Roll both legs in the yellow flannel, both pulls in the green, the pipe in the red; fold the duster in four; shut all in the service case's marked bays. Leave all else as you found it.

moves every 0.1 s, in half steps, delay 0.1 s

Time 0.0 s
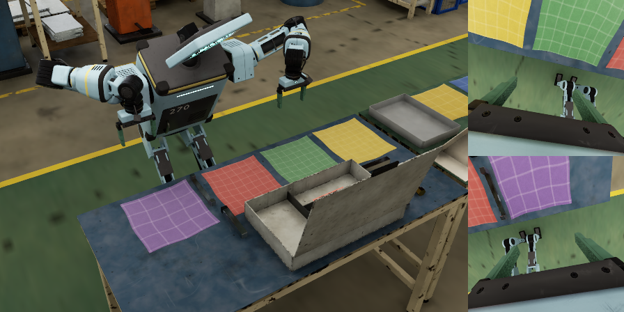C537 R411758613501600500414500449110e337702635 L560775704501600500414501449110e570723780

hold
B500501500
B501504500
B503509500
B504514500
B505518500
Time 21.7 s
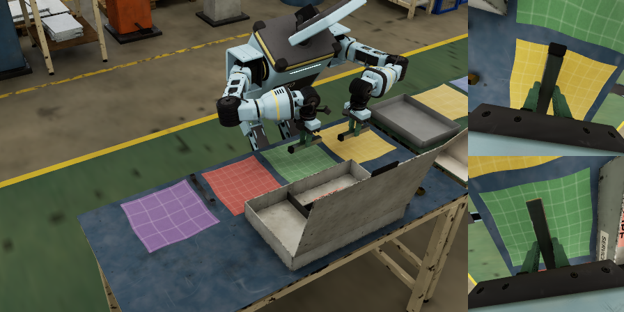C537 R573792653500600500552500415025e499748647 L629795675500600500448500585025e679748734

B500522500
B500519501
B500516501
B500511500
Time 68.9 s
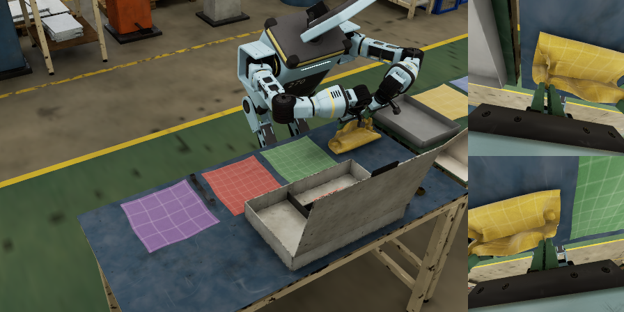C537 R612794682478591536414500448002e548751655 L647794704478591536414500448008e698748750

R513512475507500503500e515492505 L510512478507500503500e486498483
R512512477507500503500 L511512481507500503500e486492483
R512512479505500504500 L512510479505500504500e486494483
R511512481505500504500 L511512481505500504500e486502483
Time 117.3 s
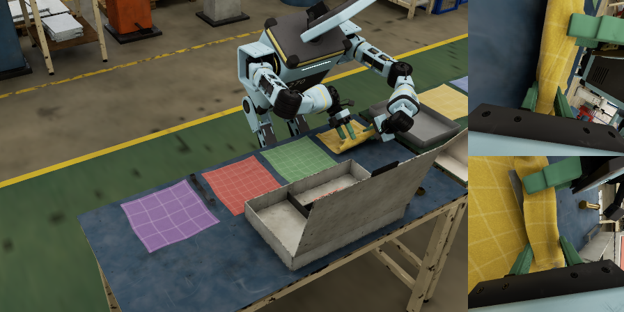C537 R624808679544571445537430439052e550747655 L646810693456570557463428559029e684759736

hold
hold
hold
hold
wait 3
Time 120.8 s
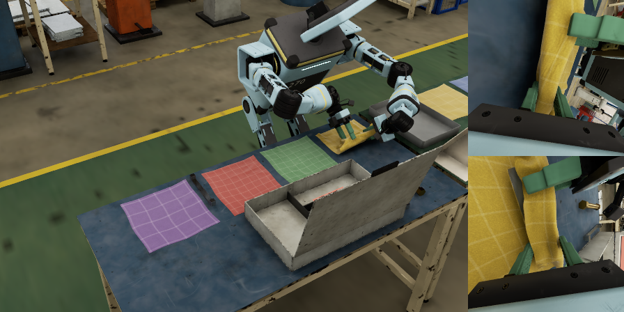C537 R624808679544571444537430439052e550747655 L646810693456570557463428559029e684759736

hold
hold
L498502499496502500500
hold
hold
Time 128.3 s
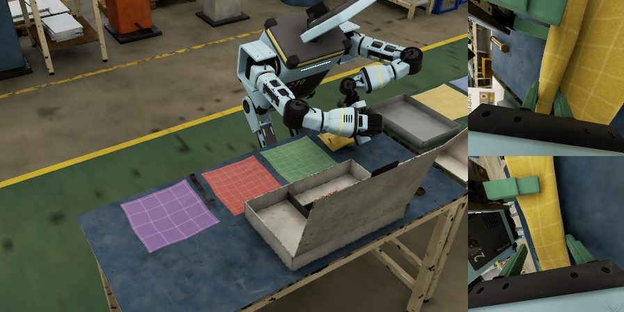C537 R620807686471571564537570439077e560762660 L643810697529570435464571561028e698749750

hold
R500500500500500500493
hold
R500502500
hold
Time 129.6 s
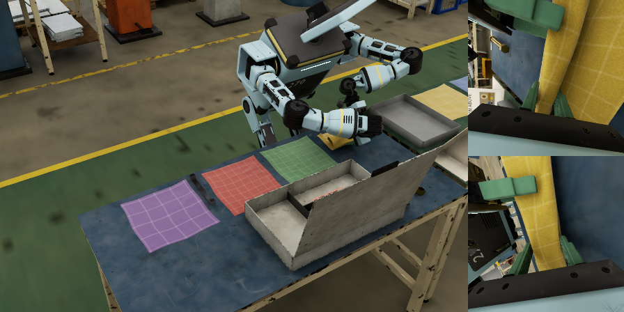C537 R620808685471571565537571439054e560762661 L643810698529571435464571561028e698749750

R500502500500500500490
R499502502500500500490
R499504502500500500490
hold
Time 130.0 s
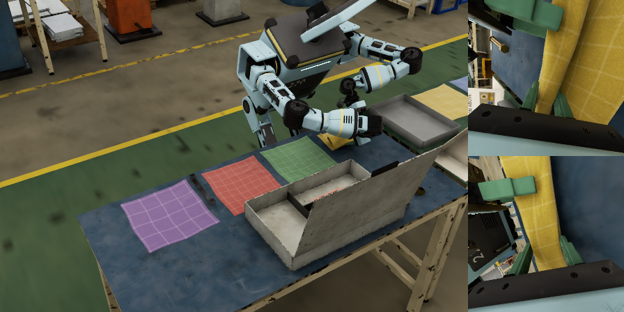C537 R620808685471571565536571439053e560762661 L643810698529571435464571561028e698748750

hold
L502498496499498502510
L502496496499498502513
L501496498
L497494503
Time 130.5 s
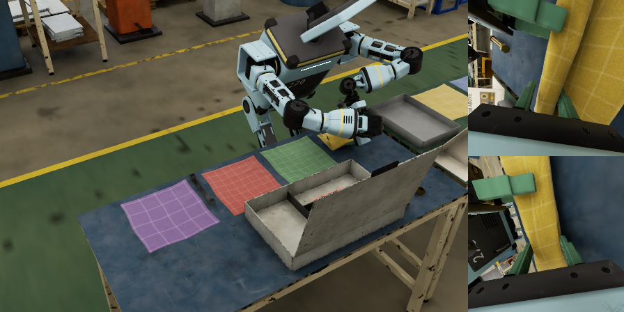C537 R620808686471570565537571439053e560762661 L643809697529571435463571561041e698748750

L494488508
L492486512
L489480519e496482494
L487474525500500500503
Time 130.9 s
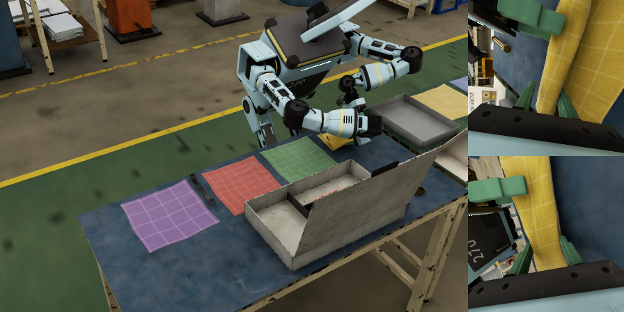C537 R621808686471570565536571439053e560762661 L641806700529571435463571561041e698746749

L488474521
L491482509
L497492503
hold
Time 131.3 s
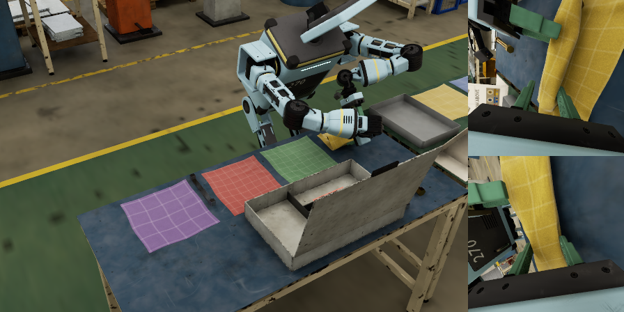C537 R620808686471571565537571439053e560762661 L639802703529571435463571561044e697744749

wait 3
L502504496
R501504498 L505506493
R502504496 L509510489
R502506495 L511512485
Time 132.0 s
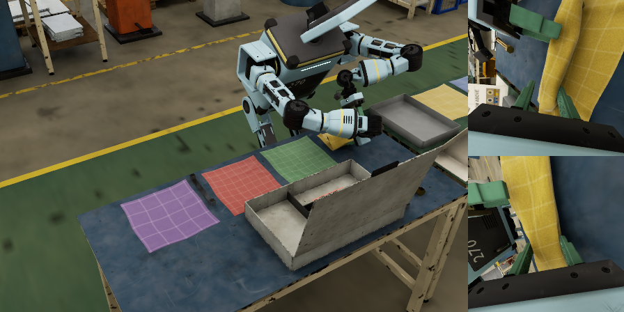C537 R621808685471570565537571439053e560762661 L640803702529571435463571561044e697744749

R503506493 L511512485500500500497
R503506493 L511512485
R502506495 L511512485
R502506495 L509512484
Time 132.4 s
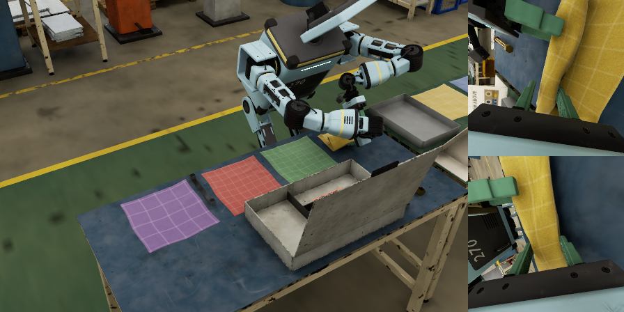C537 R621808685471570565536571440053e561762661 L642805699529571435463571561041e698746750

R503506493 L509512484
R503506493 L509512484
R505506493 L508510486
R505506493 L508510486
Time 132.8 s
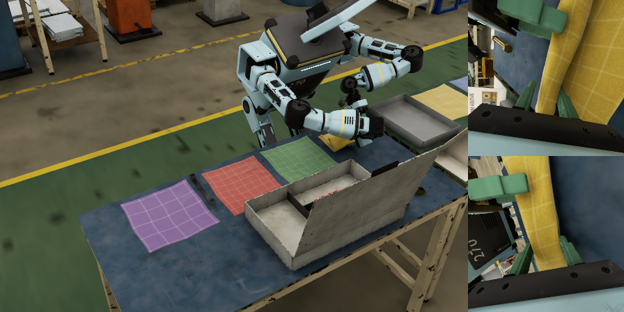C537 R622808683471570565536571440053e563762662 L644808696529571435463571560041e699747751

R504506491 L508508486
R504506491 L508506486e498492499
R505506489 L509502484e498490499
R506506487 L507500484e503498503
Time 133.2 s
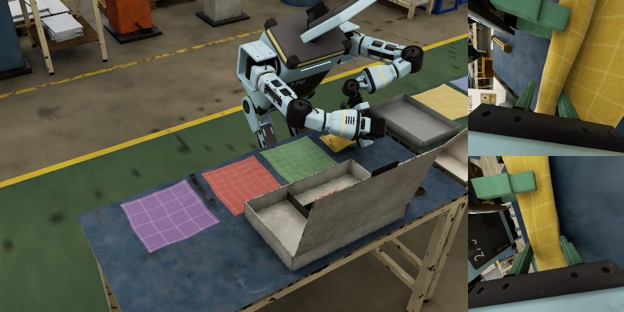C537 R623808682471570565536571440053e564762662 L646809693529571435463571560041e699747751

R508506486 L509500484e501498503
R508506486 L508500486e503500503
R506506487 L505500489e500498500
R504506491 L504500491e500498500
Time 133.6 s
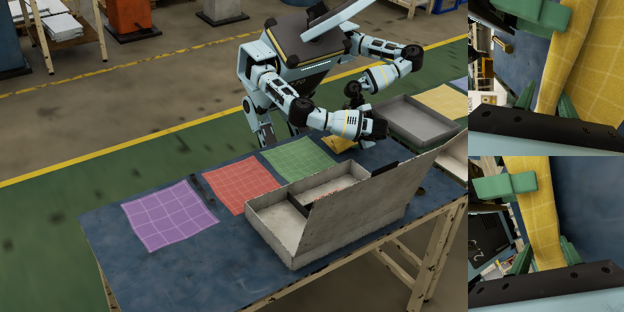C537 R625808679471570565536571440053e567761664 L648809690529571435463571561041e699746752

R502506495
hold
hold
L505500502
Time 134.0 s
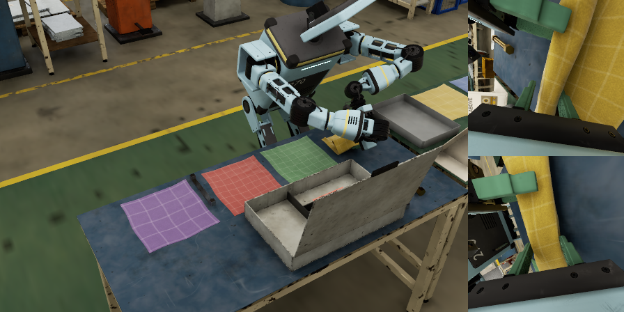C537 R625808678471570565536571440053e568761665 L648809689529571435463571560041e699746752

L511500505500500500503
L518500508
L521500512500500500504
L525500513
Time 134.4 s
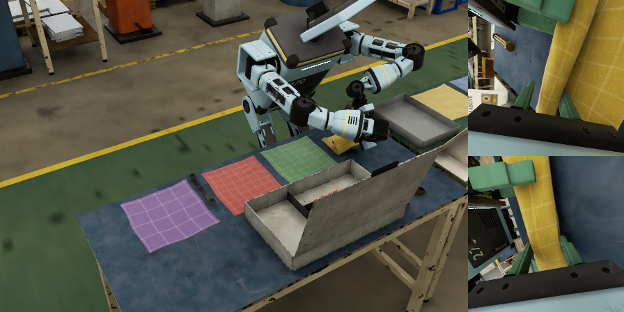C537 R625808678471570565536571440053e568761665 L651809691529571435463571560046e701746754

L525500513
L527500514
L527498514
L528498517
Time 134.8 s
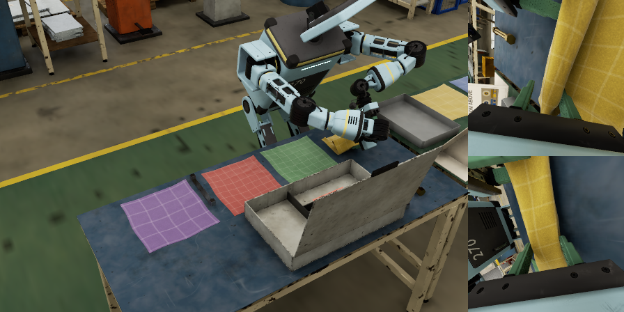C537 R625808678471570565536571440053e568761665 L656809694529570435463571560046e705746761

L528500517500500500503
L528500517502500501500e517490536
L526498516e512488532
L519498511502500501500
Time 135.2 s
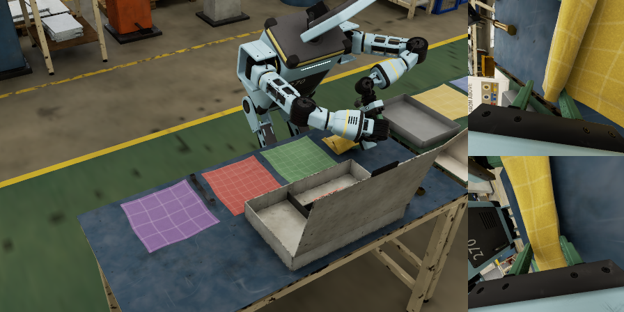C537 R625808678471570565536571440053e568761665 L662809698529571436463570561049e708745768

L514496508502500501500
R501508498493500495500 L509494509504500502500
R501508498488500492500 L504490506505500502503
R498510499483500490500 L501486507509500504500
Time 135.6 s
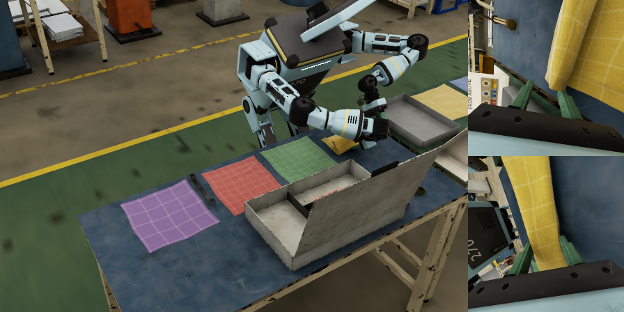C537 R625808678472572563538569438053e567761664 L665808700528573437462569562050e710743773

R499510497481500489500 L500480511512500508500
R501512498480502487500 L497478512516500509500
R501512498478502486500e469482482 L497476512517500510500
R499512497474500484500 L497476512517500510500
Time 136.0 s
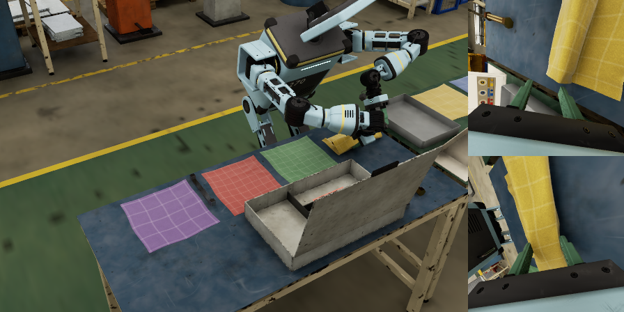C537 R625808679479582553543556430053e561759661 L664803702523580444459560569052e711738776

R499514497473500486500 L497478512519500511500
R499514497473502486500 L496482509521500512500
R499514497472502483500 L495486507521498512500
R499516497472500483500 L495492502521498512500
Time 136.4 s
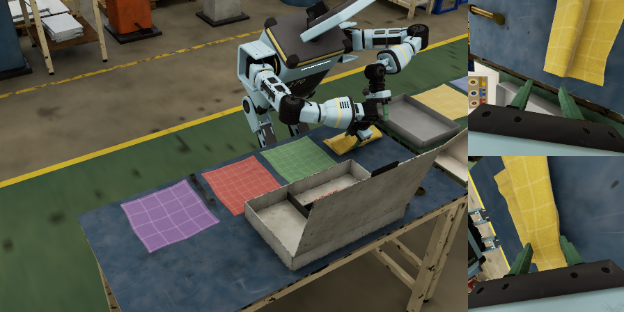C537 R625809679490594533549534420053e553754657 L663798705515590458453544577052e710732778

R499516497472500483500 L496494498523500512500
R499516497471502483500 L495496491524500515500e489486480
R499516497471502483500e477482492 L491496485526500516500
R498514499471500483500 L489496480527500514500
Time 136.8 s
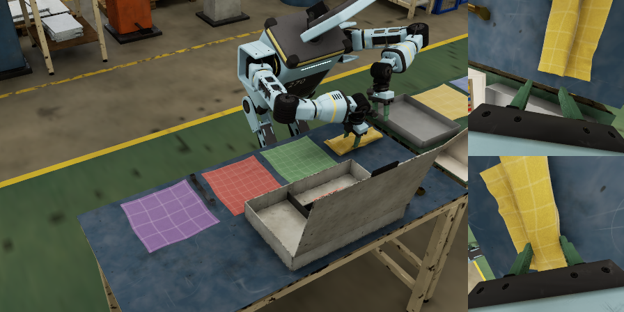C537 R625810679503599512552509415053e548750655 L661797704505597475450524583052e708729773

R499510497471500483500 L488496477528500515500
R499506497471500483500 L486498476529500517500
R499504497471502483500 L487498475529498517503
R499504497471502483500 L486498476528498517500
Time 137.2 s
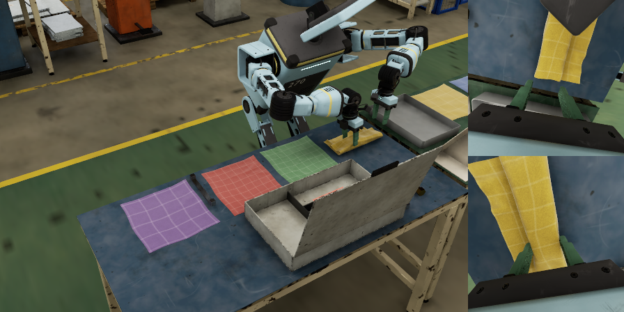C537 R625810679516598491551484416053e545747654 L659796698492600497448498585055e704730763

R499504497471500483500 L486496476526500516500
R499502497469500482500 L487498479526500516500
R502502496471500483500e507492503 L488498482524500515500
R501502498472500483500 L489500484523500512500
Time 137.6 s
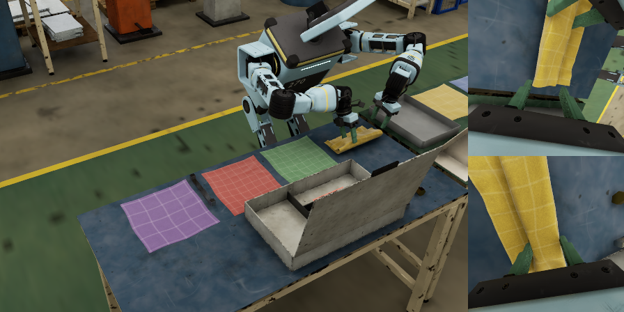C537 R624809679528591471548460422053e545745654 L656795694480597516450476583055e699733754

R501502498474500484500 L490502487521500512500
R500502500476500485500 L490504487521500512500
R501502498478502486500 L490506487523500512500
R501502498480502487500 L490508487522500514500e471518463
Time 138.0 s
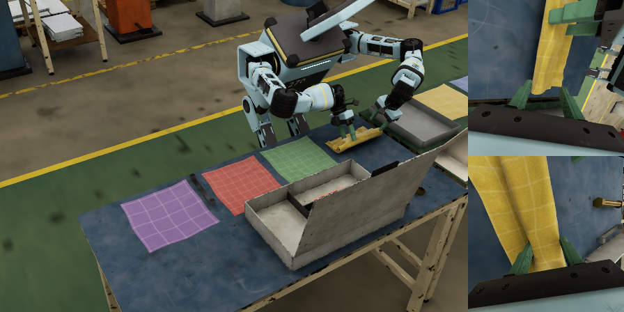C537 R624808680537582457543444430053e547745654 L654795692472591530453460578055e695736748

R499502497481500489500e515504505 L490508489520500513500
R499504497483500490500 L490508489521500512500
R501504498486500492500 L490508487519500511500
R500504500491500496500 L491510490517498510500
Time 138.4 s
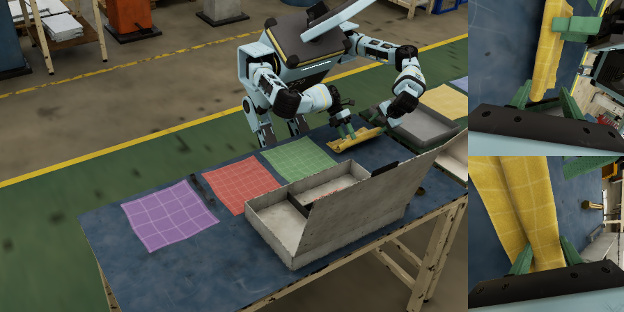C537 R624808679543572446538431438053e550746655 L651797689463582545458443570055e688741740

R501504498 L493508490517500510500
L494510493514500508500
L494508493511500505500
L495504496509500504500
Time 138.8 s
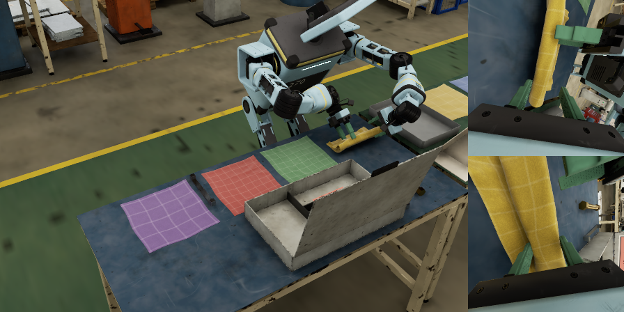C537 R624808680544570444537429440053e551747655 L650799687457573554462431562055e680748733

L497504497
L501502498502500501500
hold
hold
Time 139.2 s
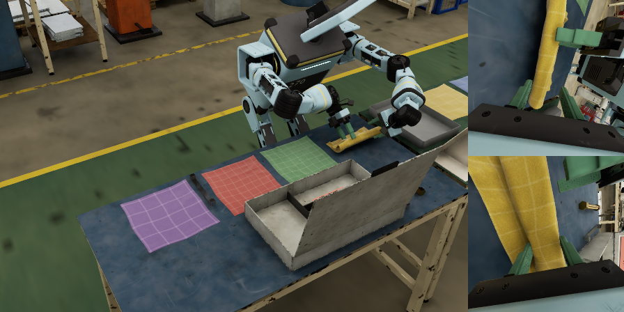C537 R624808680544570444537429440053e551747655 L650799687456571556463429560055e679749732

L500502500
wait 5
L499506502
L497512507
L495518511
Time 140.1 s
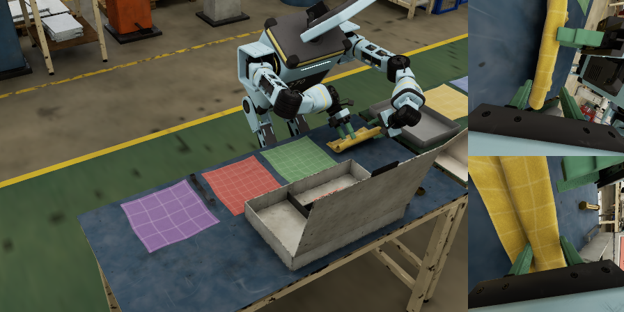C537 R624808680544570444537429440053e551747655 L649800687457571556463429560055e679749732

L492518512
L492518514
L492516514
L492516514
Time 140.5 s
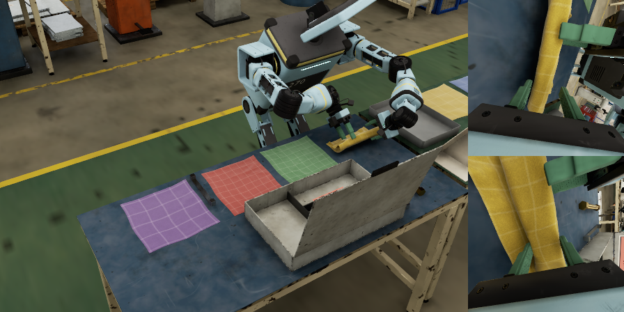C537 R624808680544570444537429440053e551747655 L648804690457571556463430561055e682751734

L491516516e511500509
L492514514
L492512512
L496510509
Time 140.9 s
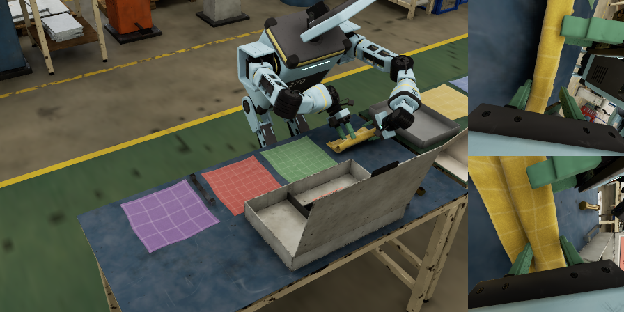C537 R624808680544570444537429440053e551747655 L645808694457571556463430560055e684752736

L498506505
hold
hold
L501500498500500500494
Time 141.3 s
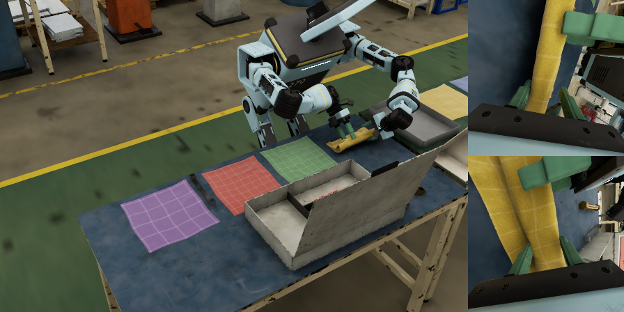C537 R624808680544570444537429440053e551747655 L645808694457571556463430560055e685752736

hold
L500502500
hold
L500502500500500500493
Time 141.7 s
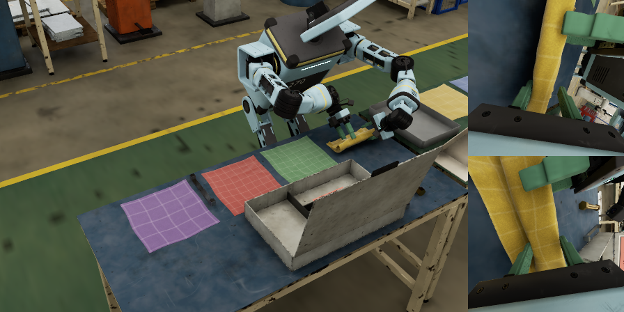C537 R624808680544570444537429440053e551747655 L645809694457571556463430561049e685752736

L501502498
L501502498499500502493
L501502498
L500502500500500500493
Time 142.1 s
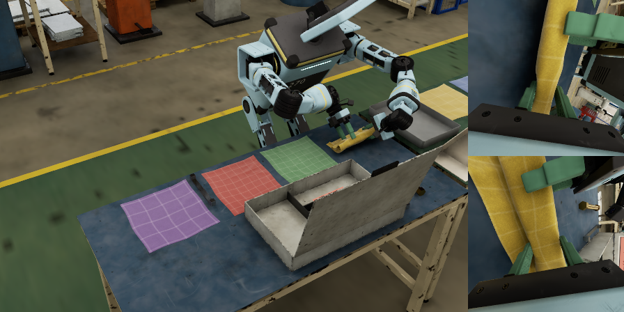C537 R624808680544570444537429440053e551747655 L645809694456571555463430561036e685753736

L500504500
hold
L500502500
L500502500502500501490
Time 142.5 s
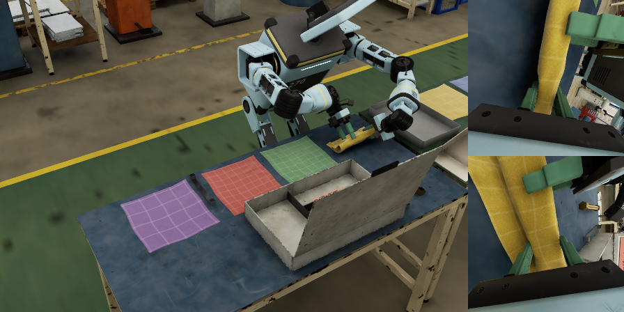C537 R624808680544570444538429440052e551747656 L645810694456571555463430561030e685753736

L500502500502500501490
L498502499499502502490
hold
hold
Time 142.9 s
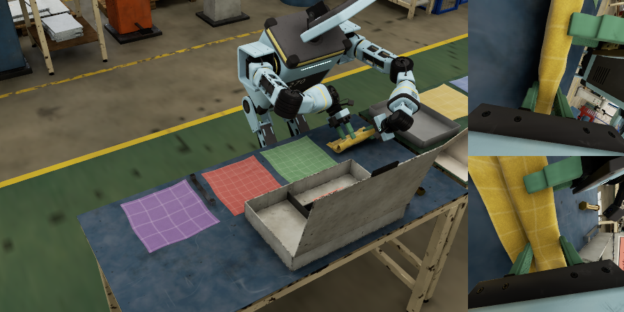C537 R624808680544570444537429440052e551747656 L646810694456570556463429560029e684753736

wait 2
R499502497503502499510
R499500497503502499514
R501498498
R499496502
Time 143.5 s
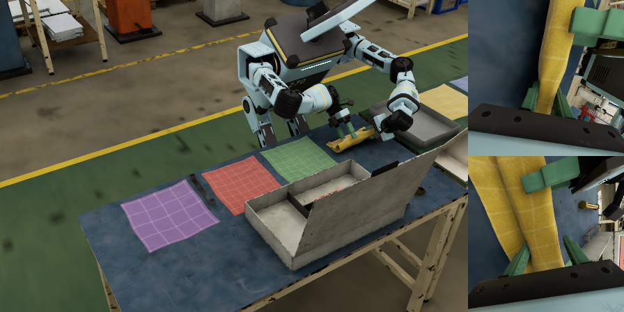C537 R624808679544571444537429439066e551747655 L645810694456570556464429560029e684753736

R498492505
R494488508
R491484516
R489480519500500500503
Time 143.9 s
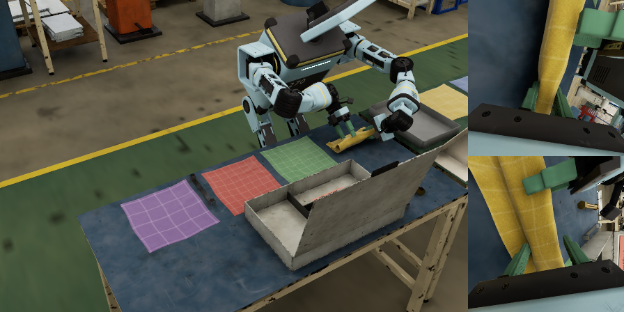C537 R623806681544571444537430439066e551746655 L645810694456570556464429560029e684753736

R491480516
R493480510 L500502500498500499500
R496482505502500501500 L500500500493500495500
R500486500505500502500 L500500500488500492500
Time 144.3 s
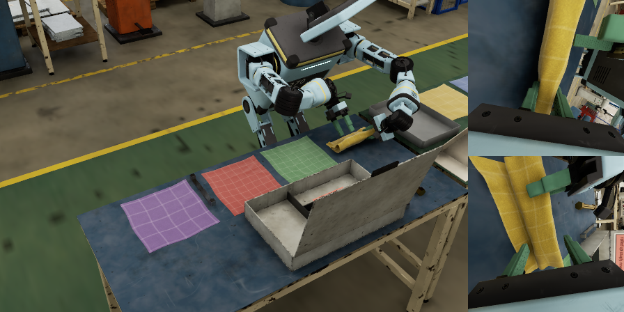C537 R621801684544571445537430439069e551744656 L645810694457571556463430561029e684753736

R501488498510500507500e488484497 L502500501484500491500
R502488496515500511500e485482495 L503500499481500489500
R504488495518500513500e482484496 L501502498479500488500e520474515
R503490493522500514500e480486496 L501502498479500488500
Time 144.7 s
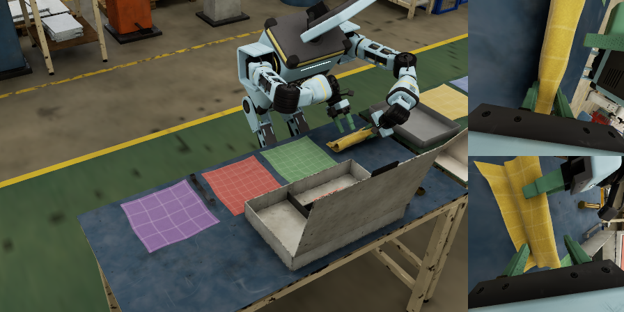C537 R621799684539578451541438433069e549741655 L645810694462580546459441569029e688750739

R504490491524500515500 L503502497475500487500
R505494493528500517503 L503504497475500487500
R505494493529500517500 L503504499474500484500
R505492493529500517500 L501504498472498483500
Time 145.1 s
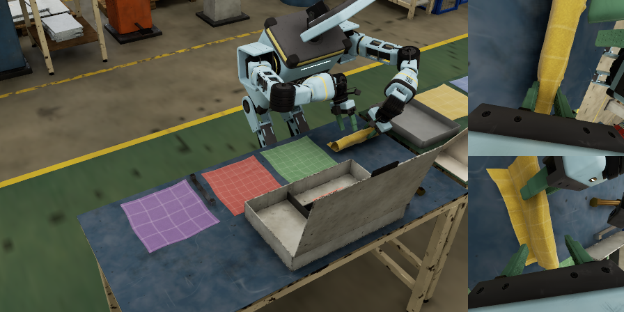C537 R622796682528591470548460422072e545739654 L646810694473592529453461579029e693743745

R503494493529500517500 L502506496472498483500
R502496495529500517500 L503506497472500483500e513476519
R504498495528500517500 L503508497471500483500
R505498493524500515500 L503508499471500483500
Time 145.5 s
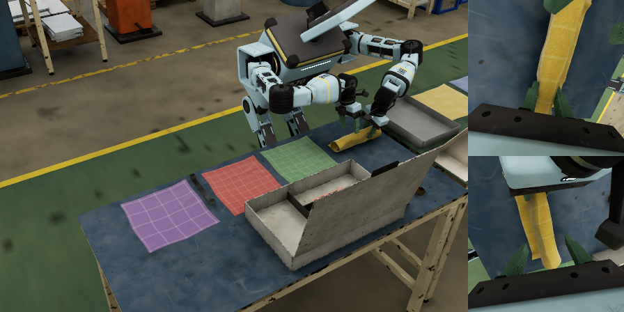C537 R623795681515599492551485416072e545741654 L646810693485598508449485585029e697737749

R505498493525500513500 L503508497471500483500
R503502493524500515500 L503506497471500481500e505474513
R503506493524500515500e514506504 L503504497471500481500
R506506492526500516500e517508505 L503502499471500483500
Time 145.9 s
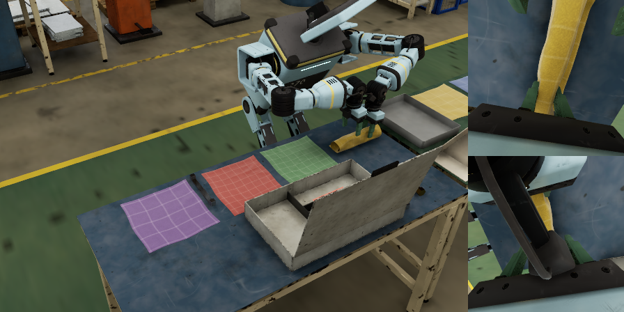C537 R624795680505600508552504415072e546743654 L646810693497599489449508585029e698734752

R506506492528500517500e524518506 L505502498472500483500
R506508492528500517500 L503502497472500483500
R507506490528500517500 L503502497472500483500
R506506492528500517503 L503504497472500483500
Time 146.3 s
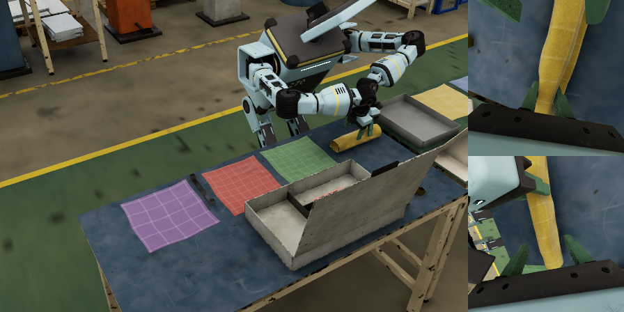C537 R625797678492595532550531419072e553747656 L646809692510593466452535581029e698730753

R504510491527500518500 L503504497474500484500
R505508489525500518500 L503504497474498484500
R506508492524500515500 L503504497476498485500e491506485
R506506492522500514500 L503504497478500486500
